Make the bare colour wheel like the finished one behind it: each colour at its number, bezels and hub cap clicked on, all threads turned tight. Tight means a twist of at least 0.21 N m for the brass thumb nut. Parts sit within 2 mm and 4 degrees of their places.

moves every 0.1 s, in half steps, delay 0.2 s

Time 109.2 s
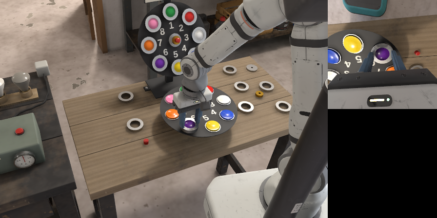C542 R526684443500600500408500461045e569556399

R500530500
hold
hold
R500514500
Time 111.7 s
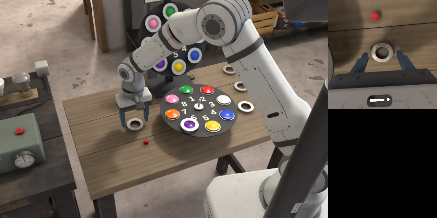C542 R480701459500600500408500461073e535579418

hold
R502506500
R502514502
R502518502
R500516502
R500510500
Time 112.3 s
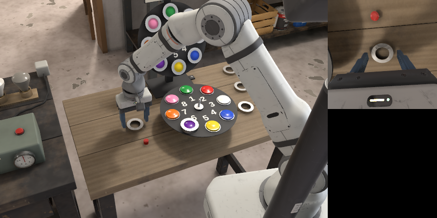C542 R480703460500600500408500461073e534580419

R500508500
hold
hold
R500498500500500500481
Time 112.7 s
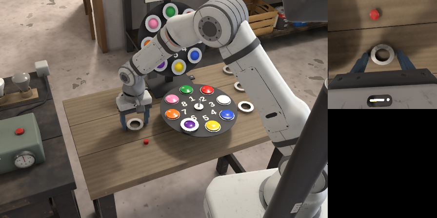C542 R480705460500600500408500461073e533581420

hold
hold
hold
hold
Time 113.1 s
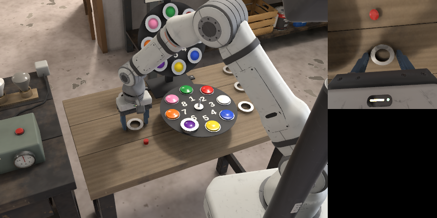C542 R480705460500600500408500461061e534581420

hold
R500500498500500500494
hold
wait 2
R500488500
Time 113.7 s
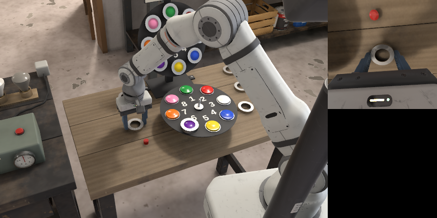C542 R480705460500600500408500461058e534581419

R502474500
R506448501
R514426498
R531410494
R552408493
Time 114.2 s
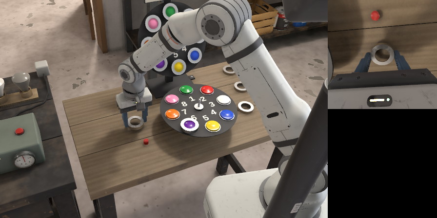C542 R481698460500600500408500461058e538576417

R574422491
R591442487
R597466486
R593484487
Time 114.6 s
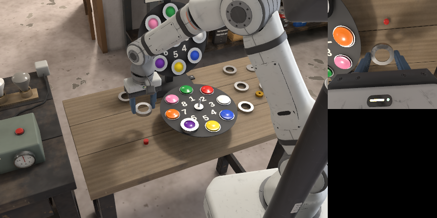C542 R492681458500600500408500461058e552565410

R576502491
R558512492
R533518495
R514518498
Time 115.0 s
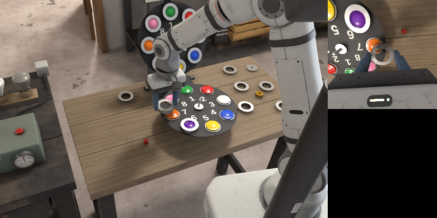C542 R509679456500600500408500461058e561560406

R502512500
hold
hold
hold
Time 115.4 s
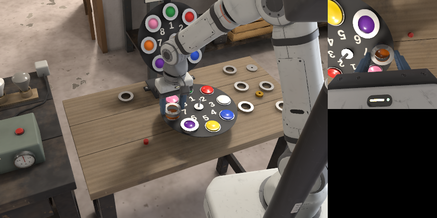C542 R512682456500600500408500461058e561560407

hold
R502506500
R502514500
R502518500
R500518500
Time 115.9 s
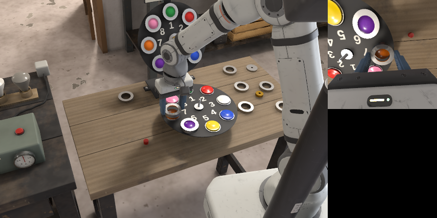C542 R512683456500600500408500461058e561560407

R500512500
R500508500
hold
hold
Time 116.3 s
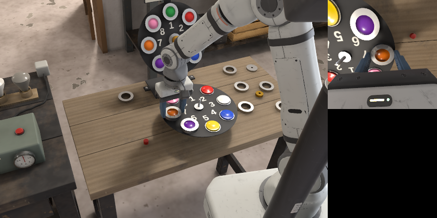C542 R512686456500600500408500461058e559561409

hold
R500498500500500500510
R500498500500500500507
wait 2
R500496500
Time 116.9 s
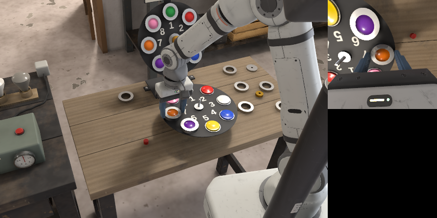C542 R512686456500600500408500461065e559561409

R500486500
R500484500
hold
hold
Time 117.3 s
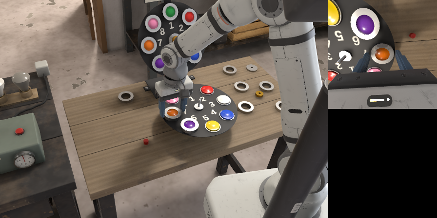C542 R512684456500600500408500461065e560561408

R500500500500500500480
hold
hold
hold
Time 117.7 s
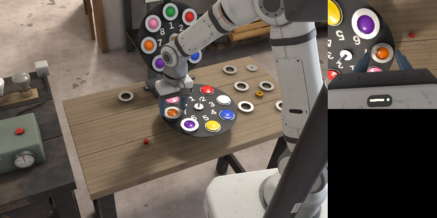C542 R512684456500600500408500461064e560561408

hold
hold
hold
R500506500
R500514500
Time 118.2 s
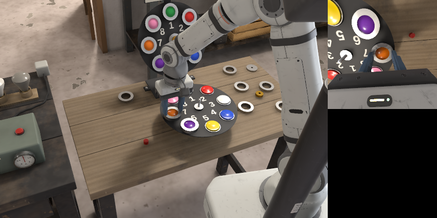C542 R512684456500600500408500461045e560561408

R500518500
R500522500
R500526500
R502530500
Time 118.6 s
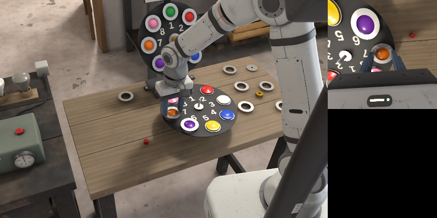C542 R512685456500600501408500461045e560561408

R500530498
hold
hold
R500514498
R500498500
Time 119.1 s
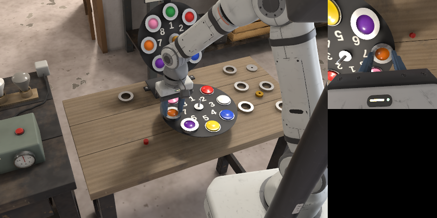C542 R512685456500600501408500461045e560561408

R496486499
R488478502
R462476509500506500500
R437480517500514500500
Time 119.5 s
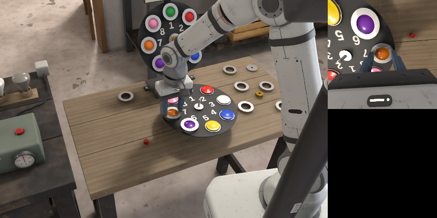C542 R512683456500600500408500461045e560561407

R413492530500526500500
R405504541502536502528
R403516552504546503500
R408522561504552501500
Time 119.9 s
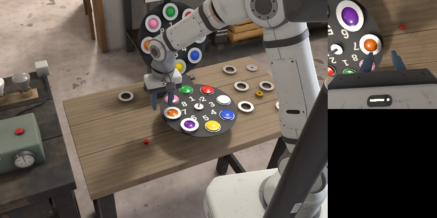C542 R499680460500600500404500472045e552565412

R417528571504554501500
R427532580504556501500
R439536586504554501500
R448538589504552501500
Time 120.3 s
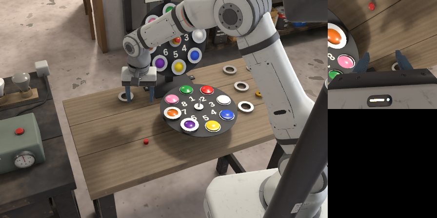C542 R481685473501600503400501507073e539578421

R459542585502544500500
R470542578502534500500
R483542560502524500500
R490538543502516500500
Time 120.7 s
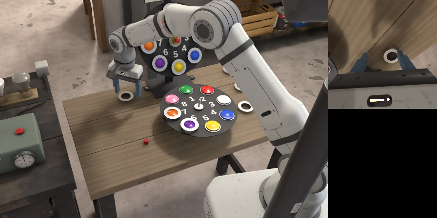C542 R471693489502600503408501540073e530593432

R495530521
R496520512
hold
R500502500
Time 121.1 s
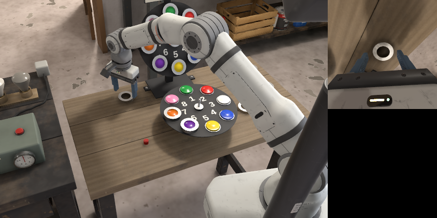C542 R469700497503600504413501549073e528601437

hold
hold
hold
R502508500
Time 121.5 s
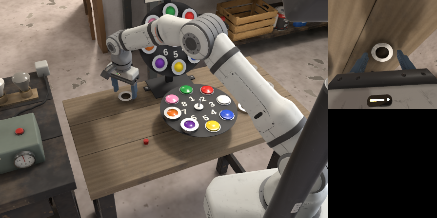C542 R469701497503600504413500549073e528601437

R502514500
R502520500
R500518500
R500512500
R500506500
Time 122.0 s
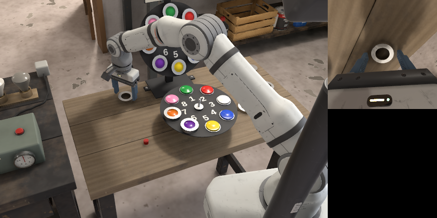C542 R469704497503600504413501549073e527603437

hold
R500500500500500500480
R500500500
hold
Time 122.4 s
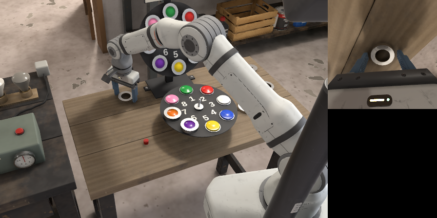C542 R469705497503600504413500549073e527603438

hold
hold
hold
hold
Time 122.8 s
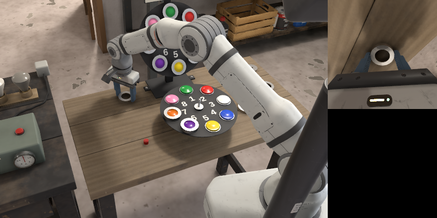C542 R469705497503600504413501549058e527603438

R500498500500500500495
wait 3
R501490496
R502478488
R507462469502494500500
R512454447500486500500
R519448426500474500500
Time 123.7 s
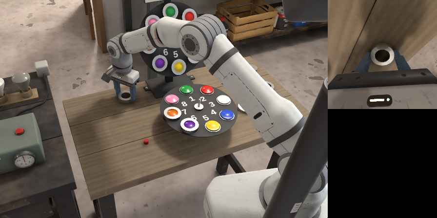C542 R469702496503600504413500549058e528599435

R527448415500464500500
R541450411500454500500
R555452417498448500500
R570456434498444500500
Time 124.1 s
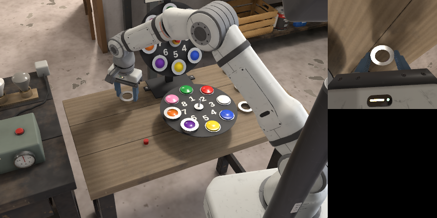C542 R474692482501600506405500530058e535583424

R584458452498444500500
R597464476500446498500
R602468495500450498500
R597478512500456498500
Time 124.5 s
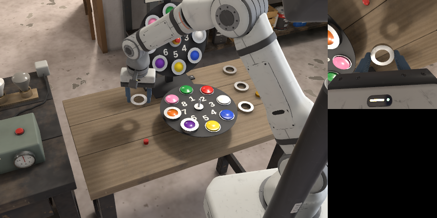C542 R488684469499600505400499493058e548569416

R586486521498464498500
R567498524498476498500
R551506522500486500500
R532510515500492500500
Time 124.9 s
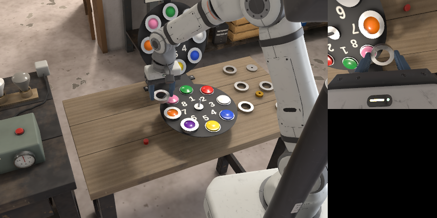C542 R507680472498600504406500465058e558564414

R517512509
hold
R502504502
hold
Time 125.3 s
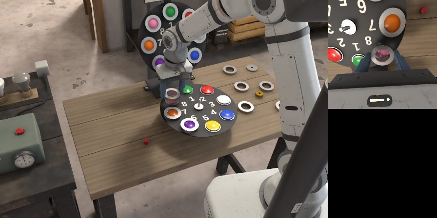C542 R512682475498600504408500460058e559564416

hold
hold
R500506500
R500514500
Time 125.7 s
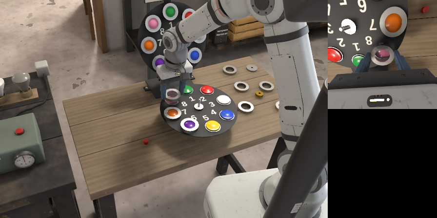C542 R513682475498600504408500460058e559564416

R500520500
R500518500
R500512500
R500506500
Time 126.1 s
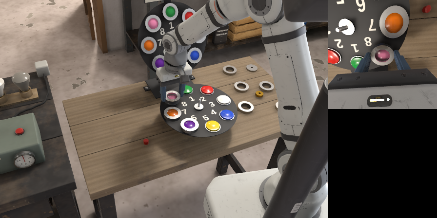C542 R513685475498600504408500460058e558565417

hold
hold
R500500500
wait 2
R500500500500500500510
R500500500500500500508
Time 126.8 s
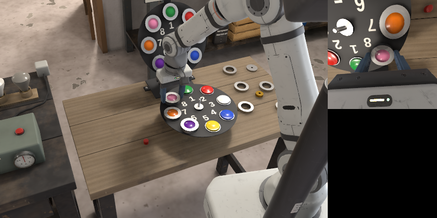C542 R513686475498600504408500460058e558566418

hold
hold
hold
hold
R500494500
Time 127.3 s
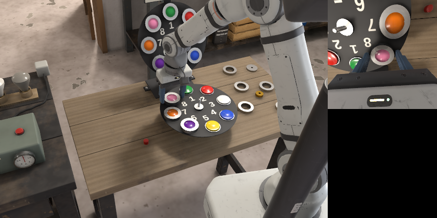C542 R513686475498600504408500460066e558566418

R500484500
R500480500498500500500
R500488500494500497500
R500496500492500497500
R500500500494500497500
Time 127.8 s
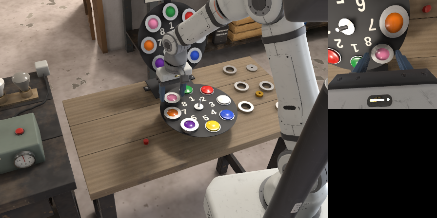C542 R513683475498600503408500460066e558565417

hold
hold
R500500500500500500479
hold
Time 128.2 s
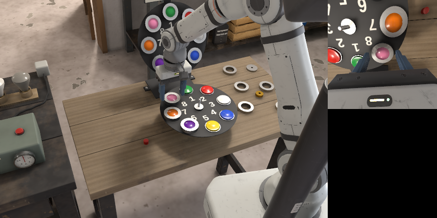C542 R513683475500600500408500460066e558566418

hold
hold
hold
hold
R500504500
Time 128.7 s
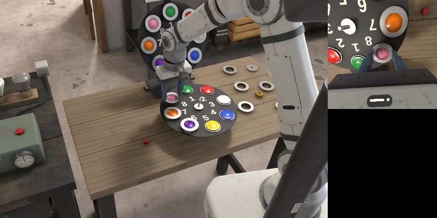C542 R513683475500600500408500460045e558566418

R500512500
R500518500
R500520500
R500526500
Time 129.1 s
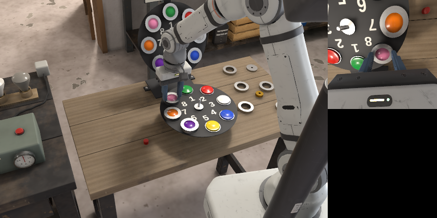C542 R513684475500600500408500460045e557566419

R500530500
R500532500
R500532500
hold
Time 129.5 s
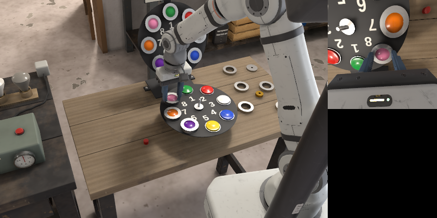C542 R513685475500600501408500460045e557566419

hold
R500514500
R500498500
R506488503
R513478506
R536472517
